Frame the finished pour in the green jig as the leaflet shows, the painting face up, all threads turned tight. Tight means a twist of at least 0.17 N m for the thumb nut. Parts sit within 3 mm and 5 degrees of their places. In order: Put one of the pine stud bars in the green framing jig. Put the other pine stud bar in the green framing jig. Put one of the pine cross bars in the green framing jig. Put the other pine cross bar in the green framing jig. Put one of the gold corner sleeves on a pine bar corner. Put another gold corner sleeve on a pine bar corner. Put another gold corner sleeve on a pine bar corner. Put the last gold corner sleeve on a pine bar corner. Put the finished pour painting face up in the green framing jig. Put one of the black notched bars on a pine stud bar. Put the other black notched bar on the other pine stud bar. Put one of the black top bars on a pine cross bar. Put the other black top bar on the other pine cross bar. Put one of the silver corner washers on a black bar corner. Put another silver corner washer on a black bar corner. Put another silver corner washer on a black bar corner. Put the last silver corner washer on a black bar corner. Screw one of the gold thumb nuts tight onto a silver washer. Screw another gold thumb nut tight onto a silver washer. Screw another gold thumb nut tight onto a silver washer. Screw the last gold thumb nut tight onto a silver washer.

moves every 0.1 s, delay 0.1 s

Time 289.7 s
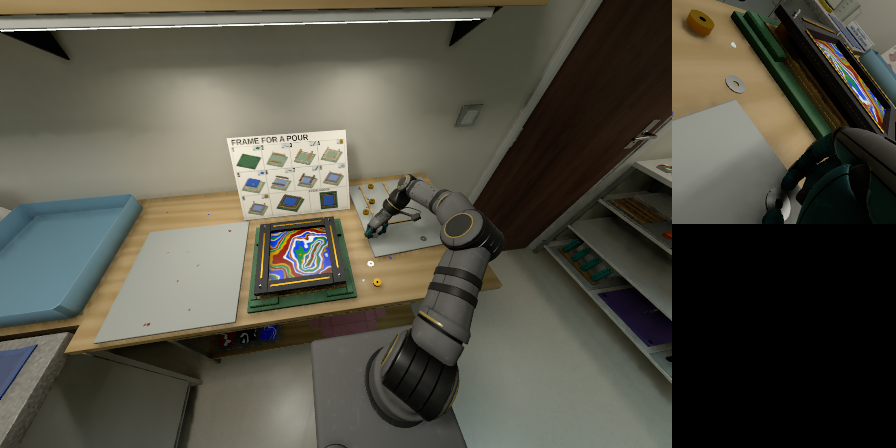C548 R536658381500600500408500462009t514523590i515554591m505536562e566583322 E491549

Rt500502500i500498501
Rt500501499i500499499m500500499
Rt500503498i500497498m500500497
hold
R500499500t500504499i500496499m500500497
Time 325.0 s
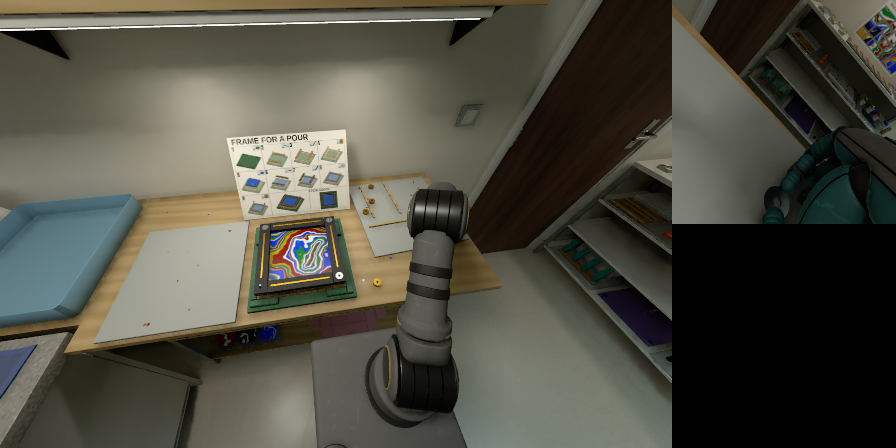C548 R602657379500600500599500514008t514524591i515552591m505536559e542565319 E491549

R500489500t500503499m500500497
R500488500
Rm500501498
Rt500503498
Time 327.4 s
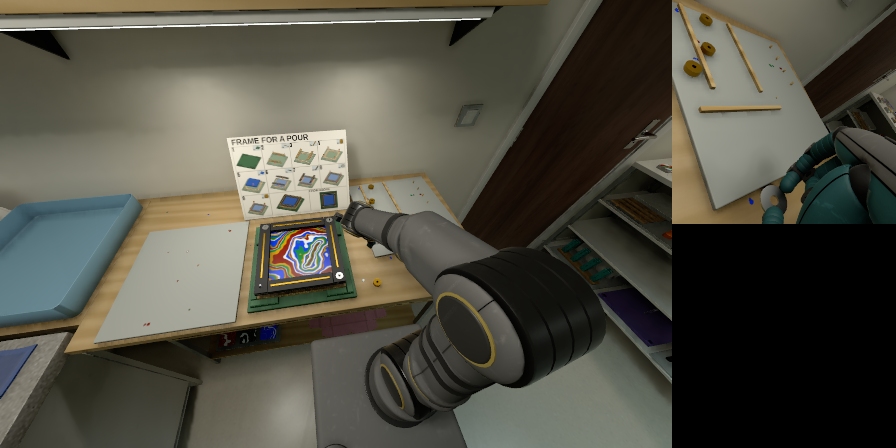C548 R527630353501600501576499565008t515524591i515552592m505537554e534542271 E491549

R418501470499484501500
R417502470499484501500
R417502470499484501500
R418501470499485501500
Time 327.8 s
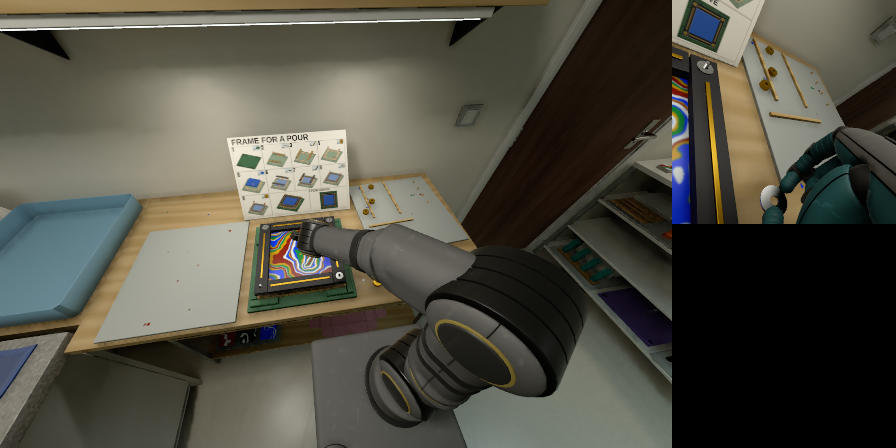C548 R497630342501600500561499579008t515524591i515552592m505537554e530542273 E491549

R418501470499486501500
R418501470499486501500
R418503470500487501500
R421506471500488501500
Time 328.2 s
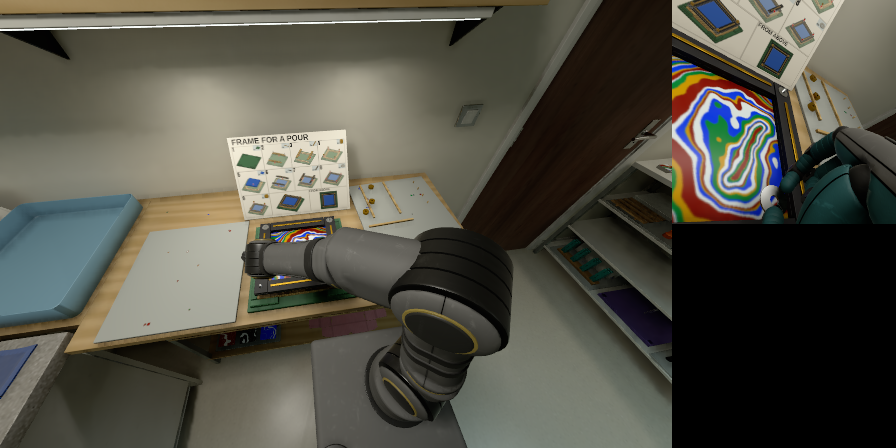C548 R474630334501600500549500587008t515524591i515552592m505537554e523544278 E491549

R435515475500491501500
R452521482500493501500
R473519490
hold
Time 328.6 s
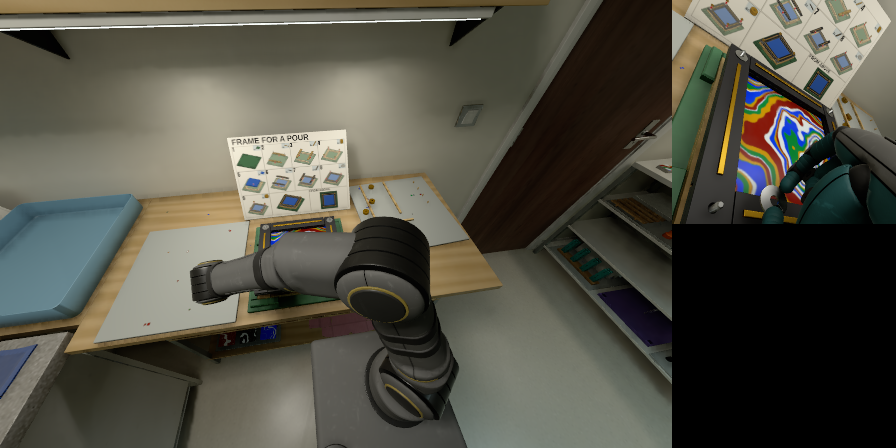C548 R452634325500600500539500592008t515524591i515552592m505537554e511548285 E491549

R497504499
hold
hold
hold
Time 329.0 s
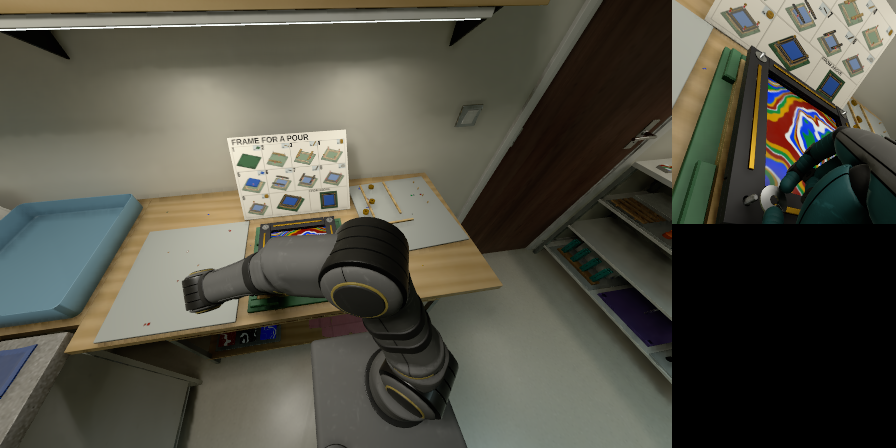C548 R448637324500600500537500593008t515524591i515552592m505537554e508550286 E491549

hold
hold
R502499502
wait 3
Rt499502499i501495497
hold
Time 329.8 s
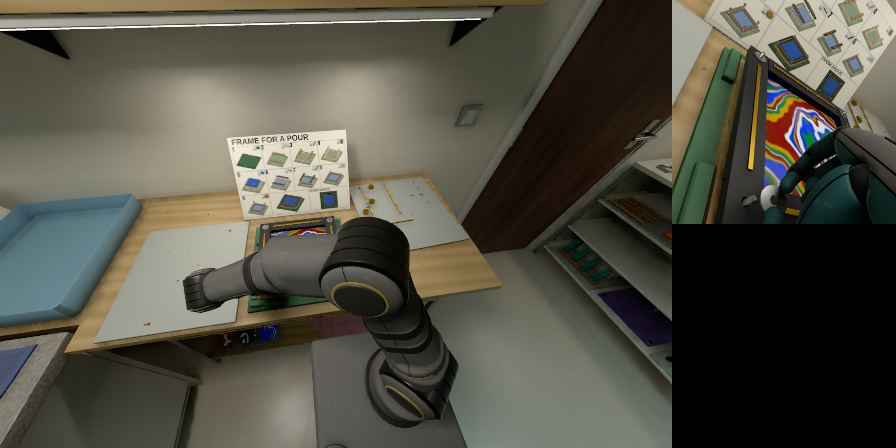C548 R448637324500600500537500593008t515524591i515552592m505537554e508550286 E491549

hold
R500504502500500501500
R499509504501500503500
R499511505501500504500
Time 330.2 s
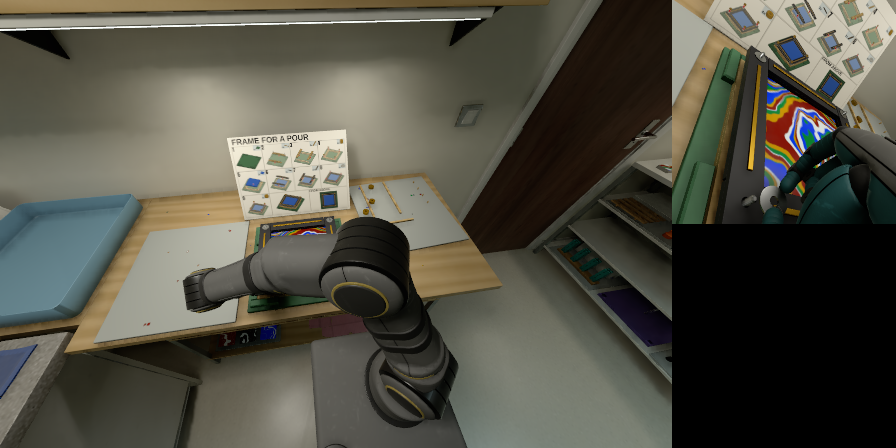C548 R448637325499600500537500593008t514524591i515552591m505537554e507550287 E491549

R499511505
R500508504501500502500
R500507503
R501506501
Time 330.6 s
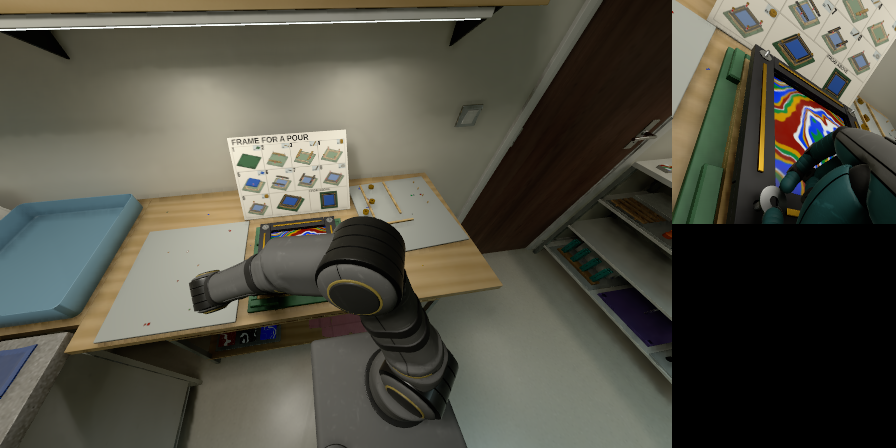C548 R448641326496600501537500593008t514524591i515552591m505537554e507551287 E491549

R501506501
R501507501
R501508501
R501506500
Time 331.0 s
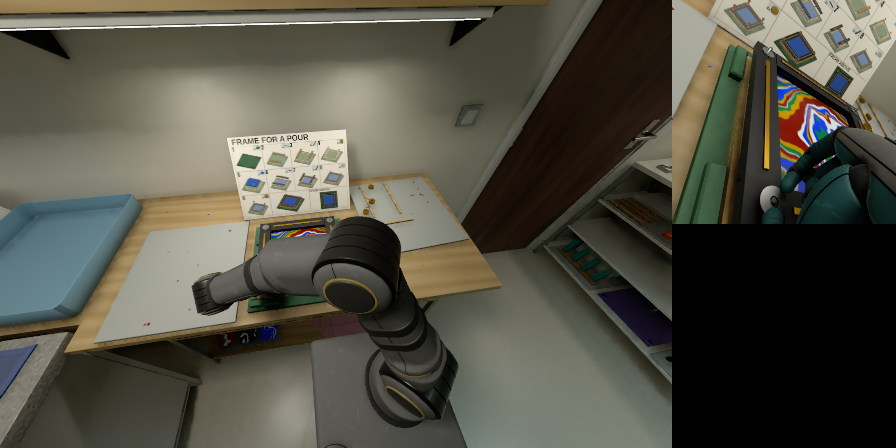C548 R448643326496600502537500593008t514524591i515552591m505537554e505551288 E491549

R501504500
hold
hold
hold
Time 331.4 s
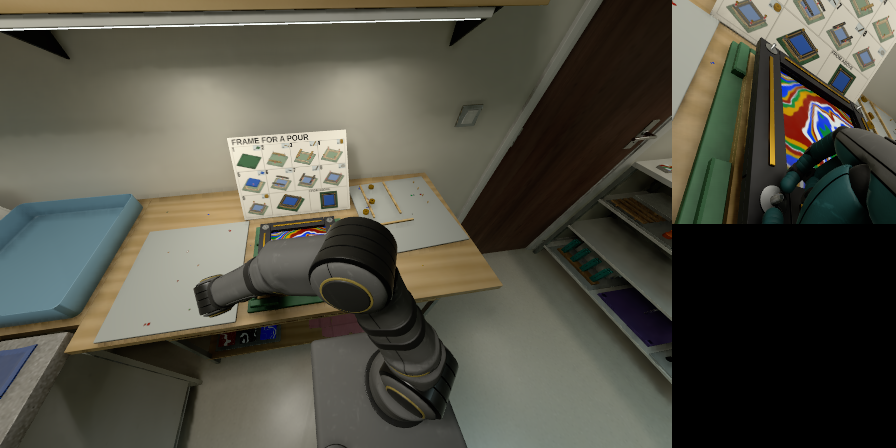C548 R448645326496600502537500593008t514524591i515552591m505537554e505552288 E491549

R501499501500501500500i500497499
R501499501500502500500t500501500i500499500
Rt500499500i500501500
R501500500500502501500t500498500
